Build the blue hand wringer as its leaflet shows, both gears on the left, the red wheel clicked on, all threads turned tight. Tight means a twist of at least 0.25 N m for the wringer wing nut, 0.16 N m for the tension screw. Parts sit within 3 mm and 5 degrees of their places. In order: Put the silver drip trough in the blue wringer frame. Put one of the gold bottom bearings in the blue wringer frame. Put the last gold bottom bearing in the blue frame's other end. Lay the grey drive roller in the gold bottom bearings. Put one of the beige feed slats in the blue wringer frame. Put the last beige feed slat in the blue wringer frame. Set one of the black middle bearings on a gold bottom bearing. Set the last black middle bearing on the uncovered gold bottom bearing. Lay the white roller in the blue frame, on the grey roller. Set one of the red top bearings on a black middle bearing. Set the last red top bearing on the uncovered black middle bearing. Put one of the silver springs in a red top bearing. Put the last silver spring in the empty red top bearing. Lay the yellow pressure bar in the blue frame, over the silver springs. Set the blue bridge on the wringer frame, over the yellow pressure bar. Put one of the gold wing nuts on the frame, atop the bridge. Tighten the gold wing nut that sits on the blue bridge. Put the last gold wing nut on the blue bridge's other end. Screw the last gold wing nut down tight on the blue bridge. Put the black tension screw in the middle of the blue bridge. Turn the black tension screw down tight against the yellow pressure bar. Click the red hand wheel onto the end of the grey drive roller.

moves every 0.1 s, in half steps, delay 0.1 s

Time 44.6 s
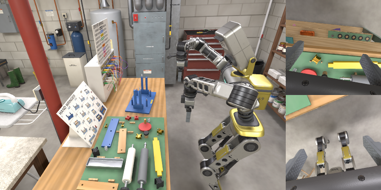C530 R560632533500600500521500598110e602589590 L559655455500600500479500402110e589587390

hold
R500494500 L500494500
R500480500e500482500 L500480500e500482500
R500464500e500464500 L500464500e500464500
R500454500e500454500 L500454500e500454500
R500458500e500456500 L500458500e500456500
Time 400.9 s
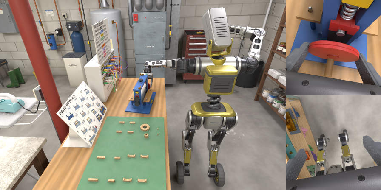C530 R650621623500600500600500491110e712577588 L500690613485572433403501523089e569635614

hold
hold
L499498497
R501500498
L501498498496500500500
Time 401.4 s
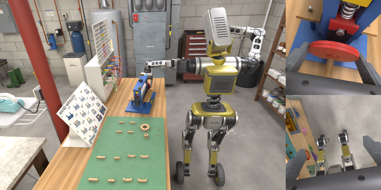C530 R650621622500600500600500492110e712577588 L499690613485572432403501522089e568635614

L501498503493500501500
L502498505
L502498510
L503498511
L503498511
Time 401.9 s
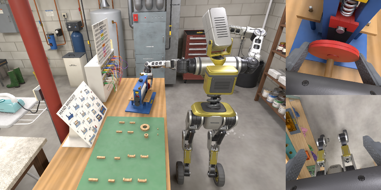C530 R650621622500600500600500492110e712577588 L499690614485569430402501522089e566636614

hold
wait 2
L503498504
L501498498
L502498496
L500498496500500500521
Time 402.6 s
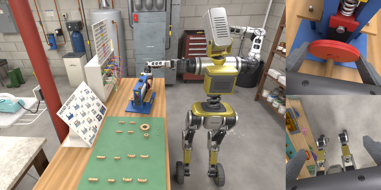C530 R650621622500600500600500491110e713577588 L500690614485569430402501522089e567636614

hold
hold
hold
L501500503
L502488514
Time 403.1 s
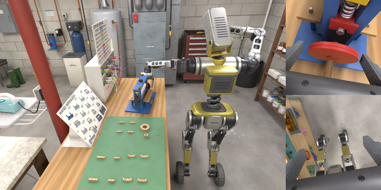C530 R650621622500600500600500491110e713577588 L499690614485569430402501522110e567636614

L504474527498500499500
L507458535497500501500
L509444539
L512424547
L512412554
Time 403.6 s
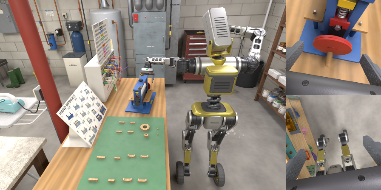C530 R650621622500600500600500491110e713577588 L501680622484568429402501522110e565632615

L512408554
L511414549
L509432539
L506454528e464460499
L502478514e479468498
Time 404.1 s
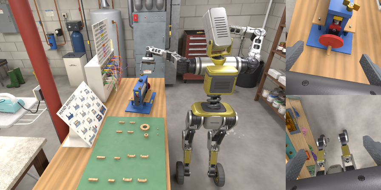C530 R650621622500600500600500491110e713577588 L504658635484568429403501522110e557619616

hold
hold
hold
hold
hold
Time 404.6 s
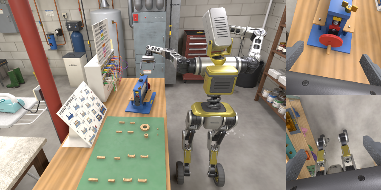C530 R650621622500600500600500491110e713577588 L504656636484568429402501522110e554615616

L502500501
hold
hold
hold
hold
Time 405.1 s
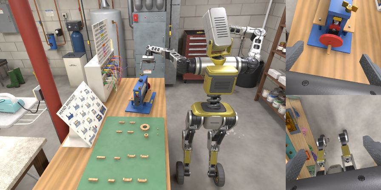C530 R650621622500600500600500491110e713577588 L504656636484568429402501522110e554615616

done
